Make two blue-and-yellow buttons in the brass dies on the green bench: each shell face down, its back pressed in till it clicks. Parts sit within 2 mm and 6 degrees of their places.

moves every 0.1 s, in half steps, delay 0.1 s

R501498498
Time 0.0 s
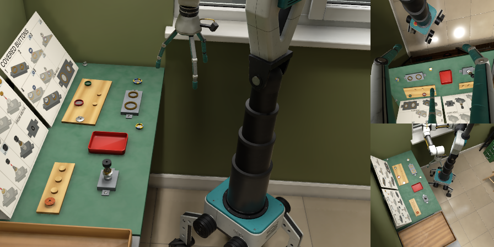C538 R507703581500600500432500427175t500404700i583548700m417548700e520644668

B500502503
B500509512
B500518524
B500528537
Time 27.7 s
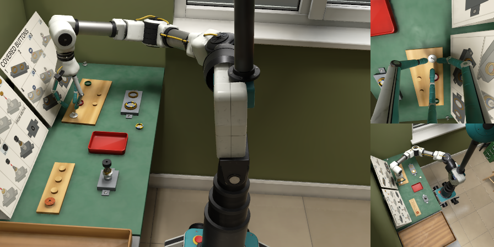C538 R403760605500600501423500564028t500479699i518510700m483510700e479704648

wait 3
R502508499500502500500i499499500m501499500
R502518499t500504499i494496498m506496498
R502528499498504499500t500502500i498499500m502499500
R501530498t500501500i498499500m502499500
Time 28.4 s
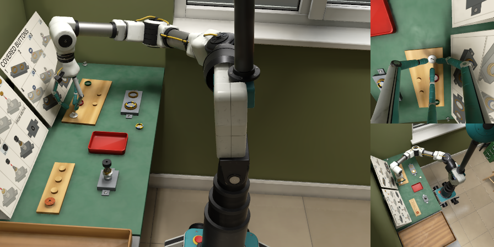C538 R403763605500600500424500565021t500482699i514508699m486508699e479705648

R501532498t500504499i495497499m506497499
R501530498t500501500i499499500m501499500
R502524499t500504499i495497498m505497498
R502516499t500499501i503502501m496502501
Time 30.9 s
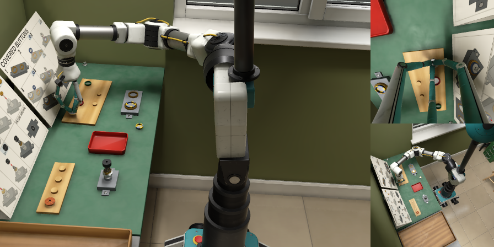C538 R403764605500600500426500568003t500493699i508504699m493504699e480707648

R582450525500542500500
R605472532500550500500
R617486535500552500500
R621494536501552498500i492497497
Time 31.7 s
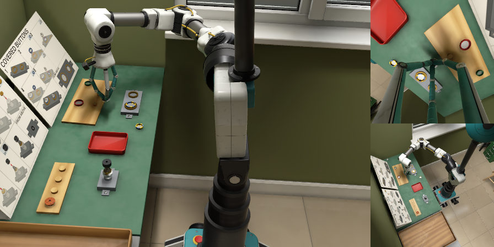C538 R436757615499600500472500596003t500493699i507505699m493504699e505700665

R615512534501550498500
R589520525501540498500
R560526515498528499500
R531524507498516499500
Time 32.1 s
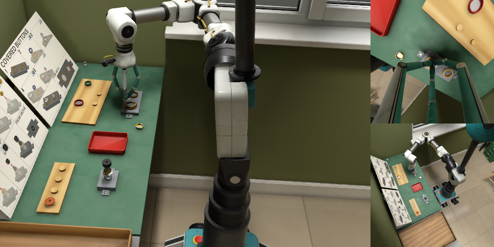C538 R453759621499600501498499600003t500493699i507505699m493504699e524691671

R516518502499510498500
R508510500t500503499i491497497m508497497
hold
hold
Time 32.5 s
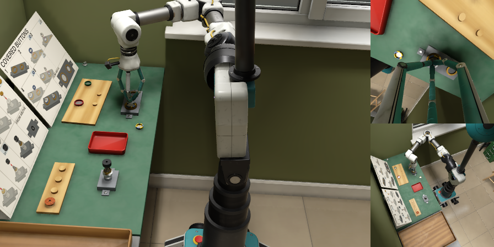C538 R456762621501600500504500600003t500493699i507505699m493504699e529688672

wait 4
R499504496501500502500
R497510495
R499516496
R499516498
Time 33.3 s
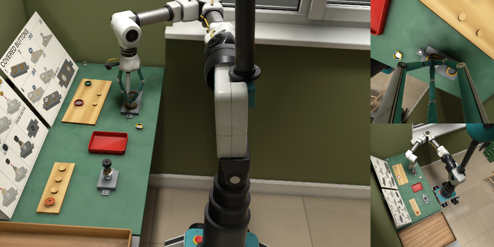C538 R456763621500600500504500600003t500493699i507505699m493504699e529688672

R501514498
R501512498499500502500
Ri492497497m509498497
hold
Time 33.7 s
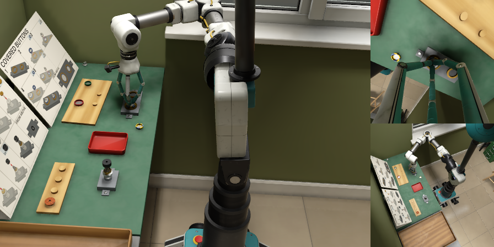C538 R455766621500600500504500600003t500493699i507505699m493504699e528689672

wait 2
R501504498
R501508498
R501512498
R501516498
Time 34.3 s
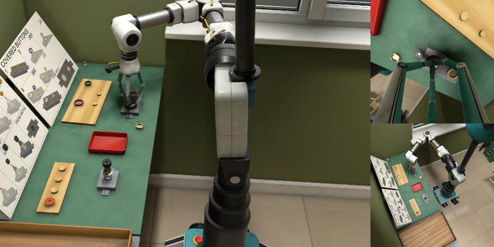C538 R455767621499600500504500600003t500493699i507505699m493505699e529689672

R501520498
R501522498
R501522498t500504499i494496498m507495498
hold
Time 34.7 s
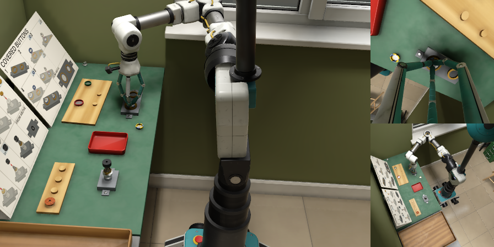C538 R455767621499600500504500600003t500494698i507505698m493505698e529689672

hold
hold
R500514500
R500506500
R502498499
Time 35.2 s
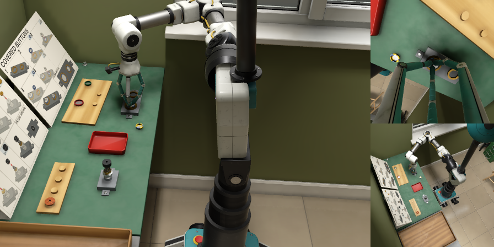C538 R455767621499600500504500600003t500494698i507505698m492505698e529689672

R502490499
R502486499
hold
hold
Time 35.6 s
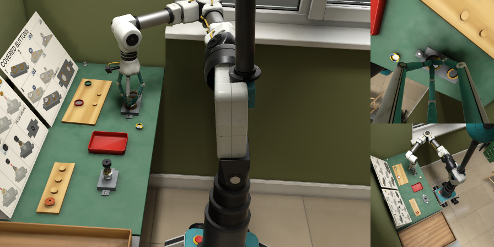C538 R455767621499600500504500600003t500493699i508504699m492504699e529689672

R501494496i493497498m507497498
hold
hold
hold
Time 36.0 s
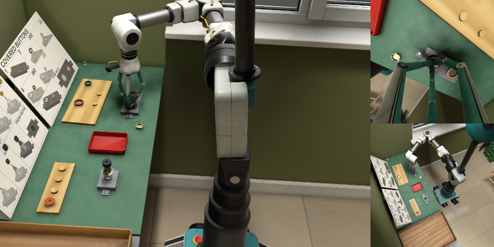C538 R455766621499600500504500600003t500494699i507504699m492504699e529689672

R502502499
R502506499
R502508499
Rt500503499i494497498m506498498
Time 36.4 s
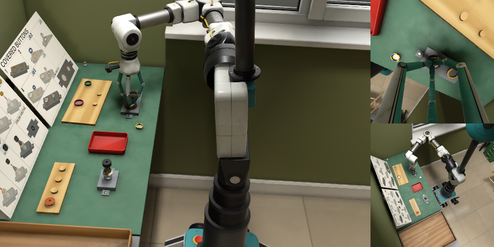C538 R455767621499600500504500600003t500494699i507504699m492504699e529689672

R501502498t500501499i498499499m502499499
Rt500499500i501500500m499500500
Rt500499500i502501500m499501500
Rt500498500m499501500
Rt500498500i503502500m498502500
Rt500496500i505503501m496503500
Ri505503501
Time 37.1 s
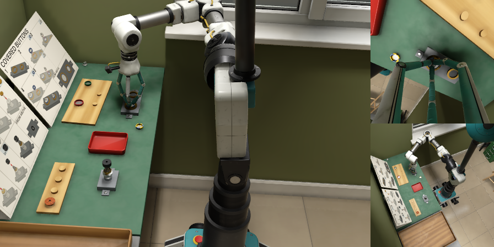C538 R455767621499600500504500600008t500490699i509505698m490505699e529689672

Ri505503501m496503501
Ri505503502
Ri505503502
hold
Ri505503502
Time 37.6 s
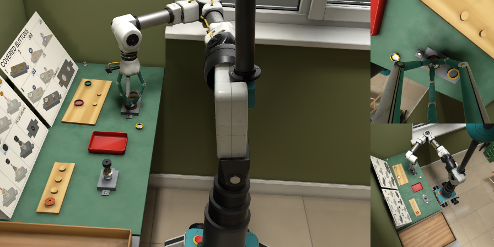C538 R455767621499600500504500600013t500488699i511506699m488507699e529689672

hold
Ri502501501
hold
Rm499501501
R501492496t500493501i508505501m493504501
R503478497t500487501i514508501m487508501
R505462489500506500500t500486500i518510500m483510500
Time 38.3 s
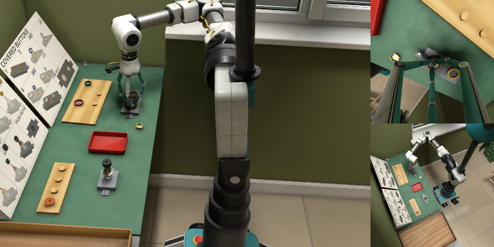C538 R455767621499600500504500600024t500483700i517510700m484509700e529689672

R511450476500520500500i507504499m493504499
R518454457500538500500i499499499m500500499
R524468444500556500500m503498500
R529482435500568500500i497498500m502499500
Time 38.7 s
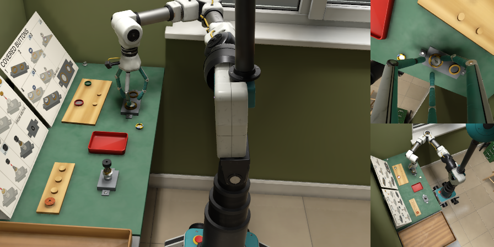C538 R457760617499600500517500598047t500472699i527515699m474515699e527689671

R530492431500576500500
R530496430500578500500
R531500428500578500500
R530506430498568499500
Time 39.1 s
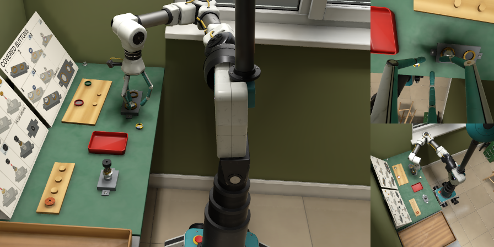C538 R461759608499600500551500586045t500472699i525514699m475515699e523692671

R529514433498552499500
R526518443499534498500
R518518457501520498500
R511514474
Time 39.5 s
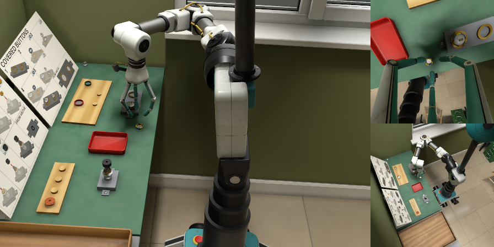C538 R465761597499600500576501565044t500472699i525514699m475515699e516698668

R506508485500504500500
R504502493
hold
hold
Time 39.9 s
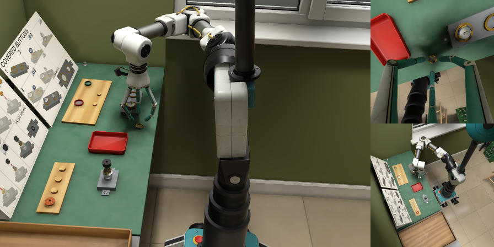C538 R466763594499600500579500561044t500472699i525514699m475515699e514700667

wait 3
R502510499t500504500i496498500m504498500
R502522499t500504499i495497499m505497499
R502532499t500501500i499499500m501499500
R502536499t500501500i498499500m502499500e513494506
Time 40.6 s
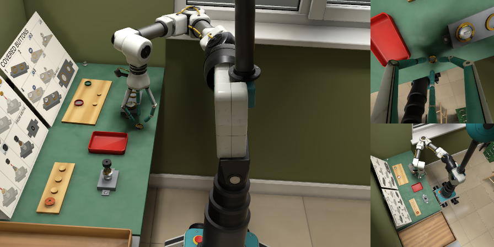C538 R466764594499600500579501561037t500475699i522512699m478513699e514701667

R502536499t500505499i493496498m506496498e512498503
R502534499t500501500i498499500m501499500e512498503
R502526499i502501501m498501501
R501518498t500497501
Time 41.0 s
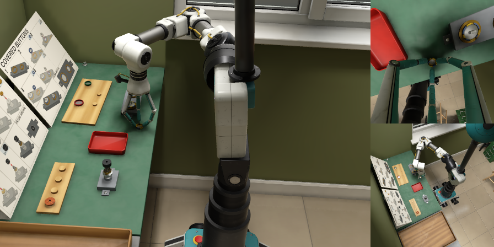C538 R466771594499600500579500561031t500477699i518510699m481511698e515701668

hold
Ri501501500
hold
Rt500502500i497499500m503499500
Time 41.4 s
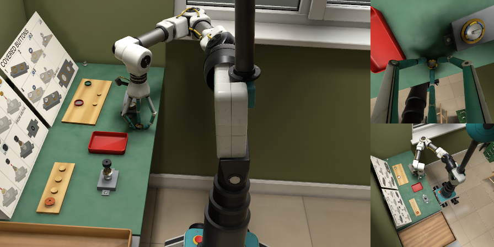C538 R466773594499600500579500561036t500476699i521512700m479512699e515702668

Rt500504500i496497500m504498500
R502498499t500504500i496497500m504498500
Rt500504500i496497500m504498500
Rt500504500i495498500m504497500
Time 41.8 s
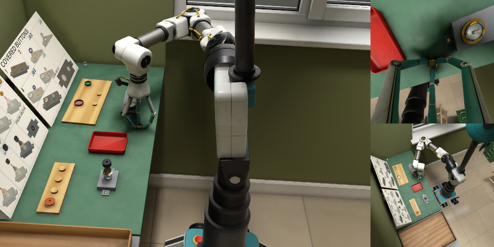C538 R466773594499600500579501561027t500480699i517509700m483510700e516702668

Rt500501500i498500500m501499500
Rt500504498i493497497m507496497
Rt500507497i491495496m510495496
Rt500506498
hold
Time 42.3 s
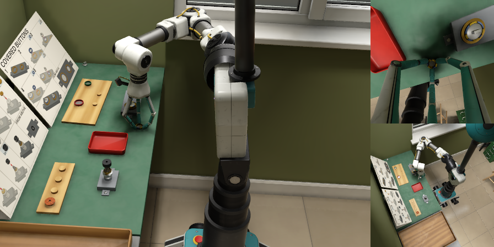C538 R466773594499600500579501561025t500481699i516509699m483509699e516702668

hold
R501484496
R501468498501502498500
R501444498500512500500
